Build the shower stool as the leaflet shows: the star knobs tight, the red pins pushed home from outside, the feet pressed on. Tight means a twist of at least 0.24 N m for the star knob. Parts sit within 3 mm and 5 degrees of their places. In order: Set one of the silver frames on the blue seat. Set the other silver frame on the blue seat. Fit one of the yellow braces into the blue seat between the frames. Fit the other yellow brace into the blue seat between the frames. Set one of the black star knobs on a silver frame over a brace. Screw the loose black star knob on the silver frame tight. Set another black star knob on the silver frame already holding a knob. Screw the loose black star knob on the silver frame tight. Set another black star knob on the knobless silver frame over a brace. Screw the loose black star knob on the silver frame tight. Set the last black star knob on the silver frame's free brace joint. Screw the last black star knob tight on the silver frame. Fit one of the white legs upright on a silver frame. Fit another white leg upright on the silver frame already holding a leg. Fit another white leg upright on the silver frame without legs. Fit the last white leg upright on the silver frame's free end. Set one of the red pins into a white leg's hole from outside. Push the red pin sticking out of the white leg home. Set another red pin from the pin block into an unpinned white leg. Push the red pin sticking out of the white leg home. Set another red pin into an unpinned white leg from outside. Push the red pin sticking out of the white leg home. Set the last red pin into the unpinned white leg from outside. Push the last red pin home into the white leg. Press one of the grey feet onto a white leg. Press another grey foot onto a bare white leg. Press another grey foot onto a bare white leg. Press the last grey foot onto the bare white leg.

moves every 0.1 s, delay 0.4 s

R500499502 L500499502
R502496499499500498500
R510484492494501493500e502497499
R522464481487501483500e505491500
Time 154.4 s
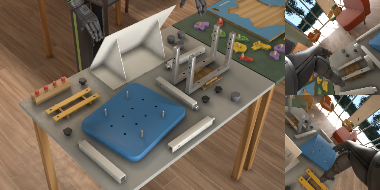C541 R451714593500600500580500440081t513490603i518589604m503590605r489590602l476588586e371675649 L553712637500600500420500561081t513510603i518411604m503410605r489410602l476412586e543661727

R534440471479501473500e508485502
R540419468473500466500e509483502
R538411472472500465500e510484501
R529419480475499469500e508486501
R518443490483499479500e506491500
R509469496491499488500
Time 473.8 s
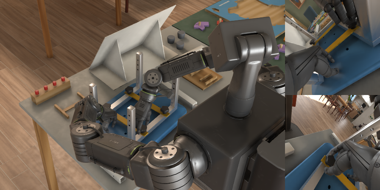C541 R503777525500600501454501411029t513510604i512567605m505537562r492534555l482533550e579705547 L471787534500600500439500420011t513477604i513444605m505464562r492466555l482467550e464715449

Rt500501501i500499500
Rt500506501i500495500
R500501500t500505500i500495500 Lt502501501
Rt500505500i500494500
Rt500505500i500494500 Li499490502
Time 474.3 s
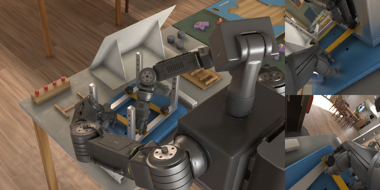C541 R503777525500600500467500406029t513510604i512567605m505537562r492534555l482533550e576705546 L471787534500600500439500421011t512477604i512444605m505464562r492466555l482467550e465715449

Ri500494500
Rt499501500i500498500
Rt501516496i503483495m500500499r500500499l500500499
Rt503530489i505470488m500500497r500500497l500500498
Rt504538483i506463481l501500498
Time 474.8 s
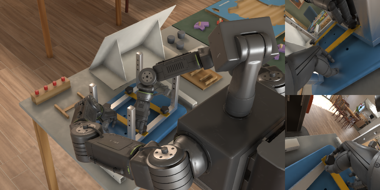C541 R503777525500600500467500406020t513516605i512560606m505537562r492534555l482533550e576705546 L471787534500600500439500420011t513477605i513444606m505464562r492466555l482467550e465715449

Rm500500497l501500498
Rt504538483i507463481m500500497r500500498l501500498
Rr500500498l500500498
Ri507462480m500500497r500500498l500500498
hold
R500500500500503500500m500500498r500500498l500501498
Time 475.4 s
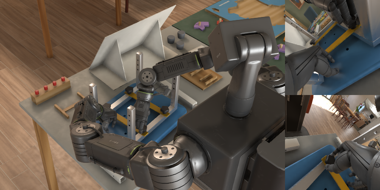C541 R503777525500600500467500406016t513519604i513559605m505537559r492534552l483533548e576706546 L471786534500600501439501420011t513477605i513444606m505464562r492466555l482467550e464715449

R500500500500507500500m500500498 Li498490501
R500500500500512500500
R500500500500515500500m500501498r499501499l500501499
R499500500500518500500
R499500500500518500500
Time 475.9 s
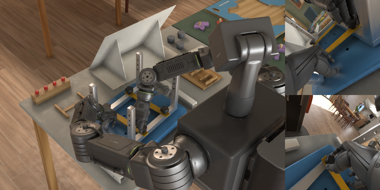C541 R503777525500600500465500406016t513519604i512559605m505537555r492534549l482533544e576705546 L471786534500600501439501420011t513477605i513444606m505464562r492466555l482467550e464715449

R499500500500519500500e510492504 Li499491500
R500500500500518500500r500501499l500501499
R500500500500519500500
R500499500500518500500 Li499494501
R499500500500519500500 Li499496501
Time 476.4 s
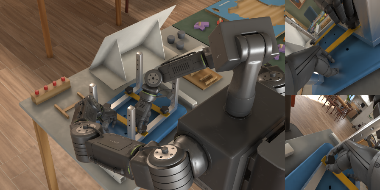C541 R503777525500600500445500417017t511519604i513559605m505538553r491535548l482534543e580705548 L471786534500600501439500421011t512477605i512444606m505464562r492466555l482467550e465715449

R499500500500518500500t509538483r500501500
R499499501500519500500 Li500497501
R499500501500519500500t511538482i506463481 Lt502500500i500497501
R499500501500519500500e497483502 Li500498501
R500500501500519500500
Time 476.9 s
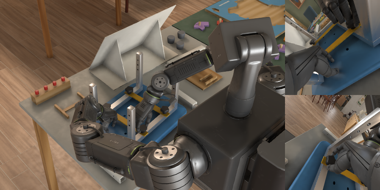C541 R503777525501600500425500434017t509519604i513558605m505538553r491535547l482535543e584701549 L471787534500600500439500420013t512478605i512441605m505464562r492466555l482467550e465715450

R500500501500516500500 Li500499501
R500500501500512500500 Lt502499500
R500500501501509500500t513538482 Li500499500
R500500501501507500500 Lt502498500i500499500
R500500501501507500500 Li501500500
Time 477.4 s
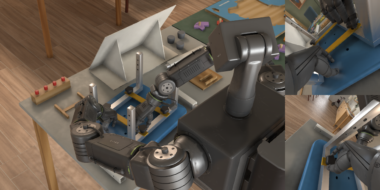C541 R503777525500600499410500457016t509519604i514559605m505538553r492536547l482535543e584695550 L471786534500600501439501420013t513478605i512442606m505464562r492466555l482467550e465715449

R500500501500507500500e500500500 Li500501500
R500500501500507500500t515538482
R500500501500507500500 Lt501497500i500502500
R500500501500507500500
R500500500500507499500 Li500503500
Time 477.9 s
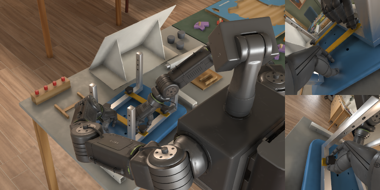C541 R503777525500600500406500467016t508520604i514559605m505538553r492536547l482535543e584693550 L471786534500600501439501420013t513478605i512442606m505464562r492466555l482467550e465715449

R500500500500499500500 L500500500500500500500
Rt516538481i506463481 Lt502497499i501504499
Lt502496499
Lt501497499
Lt500499500i500503500
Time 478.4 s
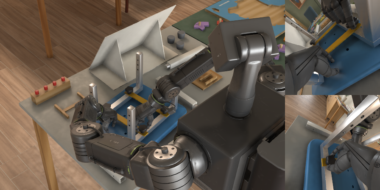C541 R503777525500600500403500476016t509520604i514559605m505538553r492536547l482535543e585695551 L471786534500600501439501420013t512478605i512442606m505464562r492466555l482467550e465715449

Rt510527491i504474491 Lt499501500
Rt502507499i500493499 Lt498502500
R501500498t499499500i497500500
Rt498499499i493501499 Li500501499
Rt500498499i498501499
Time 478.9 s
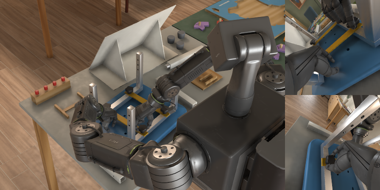C541 R503777525500600499404500472017t512519604i514559605m505538553r492536547l482535543e585693551 L471786535500600501439501420008t514475604i513444606m505464562r492466555l482467550e464715449

Rt500498500i499501500
Rt501492500i499506500m500499502r500500501l500499501 Li499499500
Rt501491501i499511500m500499506r500500503l501497503 Lt500501501i499498501
Rt501493500i499508499m500499507r500499504l500499503 Li500498501
Rt500498500i499502500m500500506r500498506l500499503
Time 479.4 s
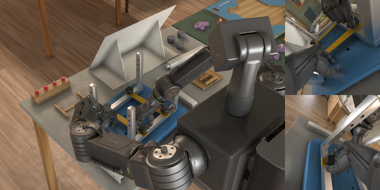C541 R503778525500600499404500473021t511517604i514562605m505538553r492536547l482535543e585694551 L471787534500600501439501420009t512476604i513447605m505464562r492466555l482467550e464715449

Rm500500504l500500505
Rt500501500 Li500499500
Rr500500502
Rm500500501 Lt500501500
hold
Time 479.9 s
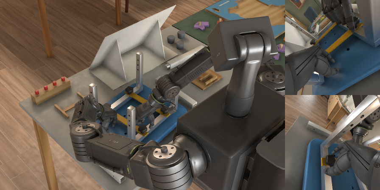C541 R503778526500600499404500473033t512508604i513570605m505536560r492534553l482533546e585694551 L471786534500600501439500420010t513477605i513445605m505464562r492466555l482467550e464714449

hold
hold
Lt500501500
R501499498
R501499497 Li499500500
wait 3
L500490498i500499500
L501480498
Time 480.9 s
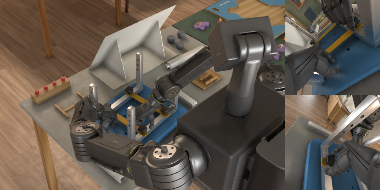C541 R503777525500600499404500473031t512509604i512569606m505536562r492534555l482533550e585694551 L471786534500600501439500420010t512477604i513445605m505464562r492466555l482467550e464714449

L501473499
L501474499
L500482498
hold
hold
L501499499
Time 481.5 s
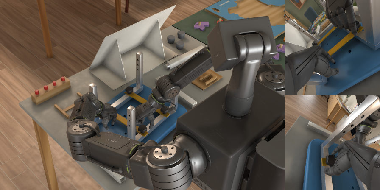C541 R503777525500600499404500473031t512509604i512569606m505536562r492534555l482533550e585694551 L471783534500600501439500420011t512477605i513444605m505464562r492466555l482467550e462712448

L501499499
hold
hold
hold
Lt500503501i500495501m500500504r500500501
Lt500513502i501485502m499498517r499502511l501502505
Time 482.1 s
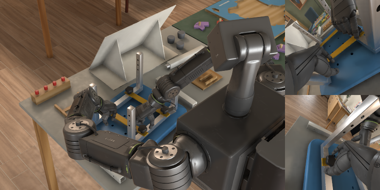C541 R503777525500600499404500473031t512509604i512569606m505536562r492534555l482533550e585694551 L471777534500600501439501420011t512477605i513444605m505464562r492466555l482467550e460709447

Lt500524500i501475500m498481535r498491533l501500522
Lt500528498i503476499m497454537r497461545l497479539
Lt500521497i505482497m499455524r498446534l494449531
Lm500466507r499454513l493450514
Li502496499m501484500r501480500l496467497
Lr500491498l500487495
R500498499 L500499497t500498501i500506501m500503500r500500499l501505502
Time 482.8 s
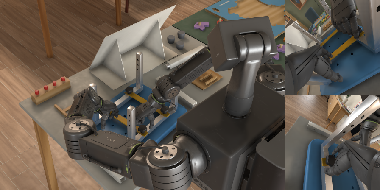C541 R503777525500600499404500473031t512509604i512569606m505536562r492534555l482533550e585694551 L471777534500600501439501420054t512499606i514420606m503446598r490458590l483466574e460709447

R500489499 L498501489500501500500t500492501i500512501m500511500r500506499l501507503
R500479499 L496503480500502500500t500489501i500512501m500511500r500512500l501508503
R501474498 L493505470500503500500t500489501i500504500m500505500r500505500l500501501e484498478
R501475498 L492506464500504500500i500503500m500504500r500505500l500501501
R501483498 L491506461500504500500m500503500
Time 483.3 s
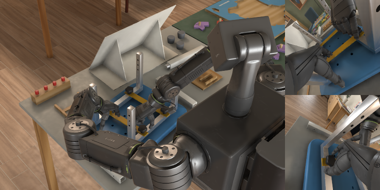C541 R503777525500600499404500473031t512509604i512569606m505536562r492534555l482533550e585694551 L471777534500600501439501421081t512509604i518415605m503414606r489413602l476418589e460709447

R500491499 L491506460500504500500t500499500i500505500
L491507461500504500500t500504499i500501500
L491507461499504500500t500501500
L491507461499504500500t501485499i500507500m500505499
L492506461499504500500t500501500i500499500m500501500
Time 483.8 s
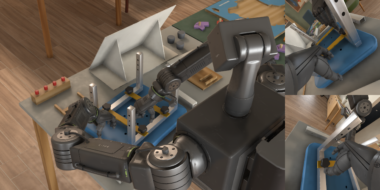C541 R503768525500600500404500473031t512509604i512569606m505536562r492534555l482533550e588689551 L468780521500600501436500423060t512497605i518425606m504424606r490424602l477423591e454709437

L493505466500504500500t500501500i500500499m500501500
L495504473t500506499i500495500m500498500
L497503483499502499500
Li500498500
R501499499
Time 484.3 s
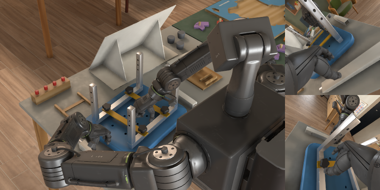C541 R503768525500600499404500473031t512509604i512569606m505536562r492534555l482533550e588688551 L464783505499600501431500427053t513493606i518428606m504427605r490424602l477423591e448709423

hold
hold
hold
hold
L501499500
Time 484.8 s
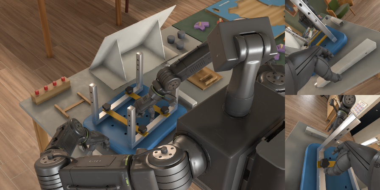C541 R503768525500600499404500473031t512509604i512569606m505536562r492534555l482533550e588688551 L463784499500600500430500429059t513496604i518425605m504425605r490424602l477423591e447710417

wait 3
L501503499t500495500i500505500m500505500r500505500l500505501e501500503
L501508499501500501500e502503503
L501512499t500495500i500505500m500505500r500505500l500505500e503506504
L501515499t500495500i500505500m500505500r500505500l500504500e504508505
L501515499t500496500i500505500m500505500r500505500l500504500
L501514499t500496500i500505500m500505500r500505500l500505500
L501511500t500496500i500505500m500505500r500505500
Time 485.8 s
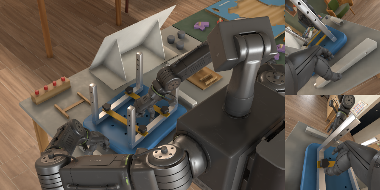C541 R503768525500600499404500473031t512509604i512569606m505536562r492534555l482533550e588688551 L463785500500600500430500429052t513493604i518429605m504429605r490428602l477427592e447710418

L501509499t500496500i500505500m500505500r500505500l500504500
L501506499t500496500i500505500m500505500r500505500l500504500
Lt500496500i500505500m500505500r500505500l500505500
Lt500496500i500505500m500505500r500505500l500504500
Lt500496500i500505500m500505500r500505500l500505500
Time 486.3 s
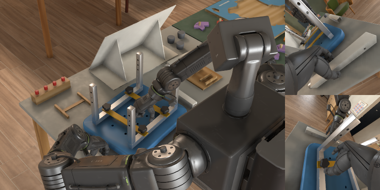C541 R503768525500600499404500473031t512509604i512569606m505536562r492534555l482533550e588688551 L463792500500600500430500429037t513487604i518437605m504437605r490436602l477435592e449713419

Lt500495500i500505500m500505500r500505500l500505500
Lt500497500i500501500m500501500r500506500l500506500
Lt500491498i500502499m500501499r500501500
Lt501486496i500505498m500502498r500502499
Lt501484496i500506498r500502499
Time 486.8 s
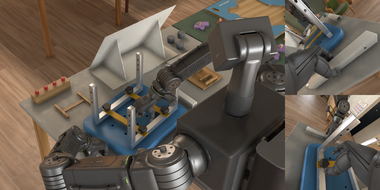C541 R503768525500600499404500473031t512509604i512569606m505536562r492534555l482533550e588688551 L463793500500600500430500429027t513483605i518443605m504443605r490443602l477441592e449714419

Li500508498m500504499
L500493499t499486497l501502500
L500483499
L500470502501500502500
L500458506503501504500
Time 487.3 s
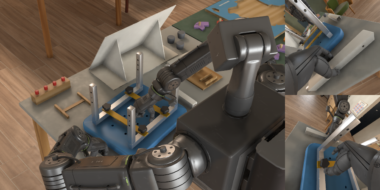C541 R503768525500600499404500473031t512509604i512569606m505536562r492534555l482533550e588688551 L463793499500600500430500429025t514481604i518444605m504444605r489445602l476446592e449714419

L501448512506501508500e490468497
L500442518509501512500e490462498
L500440523512501515500e492461502
L500439525513501517500
L500439526514501517500
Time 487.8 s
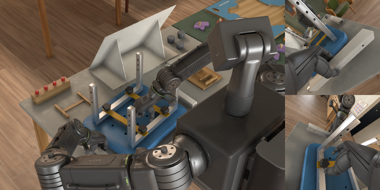C541 R503768525500600499404500473031t512509604i512569606m505536562r492534555l482533550e588688551 L463783501497600502429499429025t514481604i518444605m504444605r489445602l477446592e447710418

L500439526514501517500
L500440526514501518500
L500441526514501518500e502470510
L500444527514501518500
L499447527514502518500t498485496
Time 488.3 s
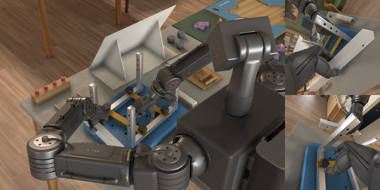C541 R503768525500600499404500473031t512509604i512569606m505536562r492534555l482533550e588688551 L461760510477596517429495430025t514481604i518444605m504444605r489445602l477446592e444694418

L499451527514502518500
L499454527514501518500
L499457527514501519500
L499460527514501519500
L499461528515501519500
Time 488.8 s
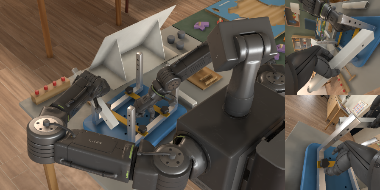C541 R503768525500600499404500473031t512509604i512569606m505536562r492534555l482533550e588688551 L460733524452579537430490430025t514481604i518444605m504444605r489445602l477446592e444682421

L498464528515501519500
L498465528515501519500t497486496l500502499
L499467528515502519500
L498470527514502518500
L498476527514502518500
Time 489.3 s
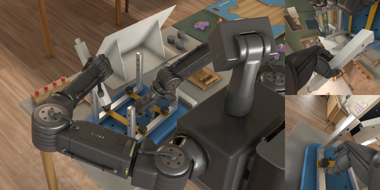C541 R503768525500600499404500473031t512509604i512569606m505536562r492534555l482533550e588688551 L458715536434554552432485428025t514481604i518444605m504444605r489445602l477446592e446678427

L499487521511501515500t498486497l500501500
L499501513508500510500
L500510505
hold
hold
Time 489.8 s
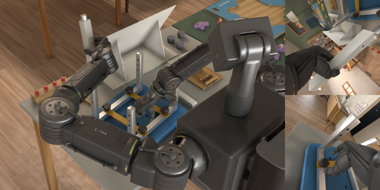C541 R503768525500600499404500473031t512509604i512569606m505536562r492534555l482533550e588688551 L456702549425523561435482426025t513482604i518444605m504444605r489445602l477447592e449679435

hold
hold
hold
hold
hold
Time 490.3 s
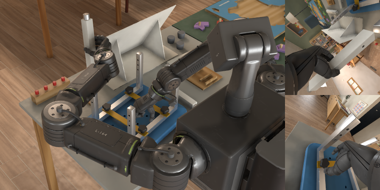C541 R503768525500600499404500473031t512509604i512569606m505536562r492534555l482533550e588688551 L456704552423515562436482426025t513482604i518444605m504444605r489445602l476446592e450684437

L500500498
hold
hold
L501499498
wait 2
Lt497485496i499507498m500503499r501502499
L500501499500500501500e501498502
L500505499499499503500
L500507499499499504500
L501508499
L501507499
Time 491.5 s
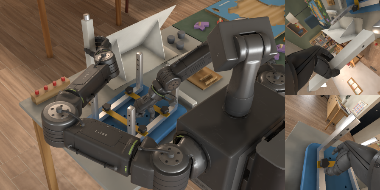C541 R503768525500600499404500473031t512509604i512569606m505536562r492534555l482533550e588688551 L456704551423516562436482426025t513482604i518444605m504444605r489445602l476446592e450685437

L500506499
L500504498
L501502496
L501500494501500500500
L501499491502500500500
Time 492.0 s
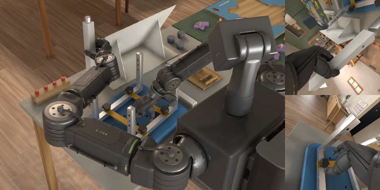C541 R503768525500600499404500473031t512509604i512569606m505536562r492534555l482533550e588688551 L456706552422514562437479425025t512481604i517444605m503444605r490445602l476446592e450685438

L501499489504500501500
L501500487507500501500
L501500486510500501500t498486497r500501500
L501501486511500501500
L501501486512500501500
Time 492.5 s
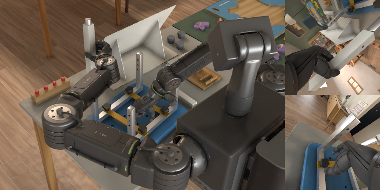C541 R503768525500600499404500473031t512509604i512569606m505536562r492534555l482533550e588688551 L456708551422513562437479425025t512481604i517444605m503444605r490445602l476446592e450687437

L501502486512500501500
L501502488510500501500
L501504493
L501505498
L501506501
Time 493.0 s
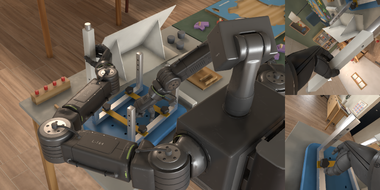C541 R503768525500600499404500473031t512509604i512569606m505536562r492534555l482533550e588688551 L456708545422504563437488423025t513481604i517444605m503444605r490445602l476447592e448695431

L500505502
hold
hold
L501500499
hold
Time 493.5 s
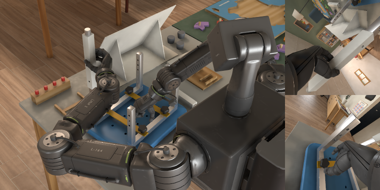C541 R503768525500600499404500473031t512509604i512569606m505536562r492534555l482533550e588688551 L457710543422498563437495422025t513481604i517444605m503444605r490445602l476447592e448702429

hold
hold
hold
hold
hold
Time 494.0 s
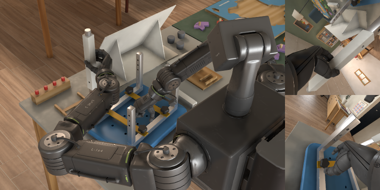C541 R503768525500600499404500473031t512509604i512569606m505536562r492534555l482533550e588688551 L457711543422498563437494422025t513481604i517444605m503444605r490445602l476446592e448703429

L500509499
L500521499e503511501
L501532499
L501538499
L502541499
